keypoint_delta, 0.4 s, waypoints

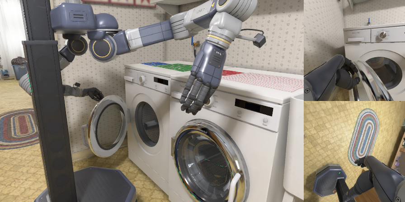R 112 142 565, -41 71 58, -11 59 -80, 96, tips 15 -12 123, 21 106 124, 4 106 125, -13 107 122, -28 104 102. L -356 397 1420, 73 68 1, -38 43 -82, 14, tips 15 -32 124, 21 -61 125, 4 -61 126, -12 -61 121, -28 -64 109. Camera 1041, 0 28 96, 100 1 0

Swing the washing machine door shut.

R500500500 L560503467507493497505495488t500499500i500500499m501500499r500500500
